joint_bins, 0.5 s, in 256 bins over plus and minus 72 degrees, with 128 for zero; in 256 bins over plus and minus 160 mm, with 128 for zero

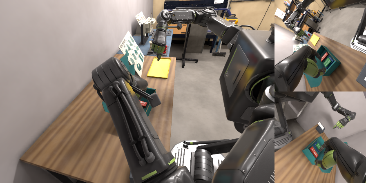R joints 108 62 -100 101 -44 70 103, 425 -204 257, 17 14 -98, -29 95 8, 20, tips 15 22 124, 15 71 125, 6 43 74, -10 40 66, -21 39 60. L joints 78 62 -60 106 120 -79 -61, 413 193 259, 19 -12 -97, 22 97 -8, 21, tips 15 -22 124, 15 -71 126, 6 -43 75, -10 -40 66, -21 -39 60. Torso joints 386. Base. Camera 270 513 592, 30 -71 -63, -93 -35 -5

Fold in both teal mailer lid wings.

128 129 128 129 128 128 128 55 128 128 128 128 128 128 128 128 128 128 128 128 128 128 128 128 128 128 129 128 128 129 56 128 128 128 128 128 128 128 128 128 128 128 128 128 128 128 128 127 128 128
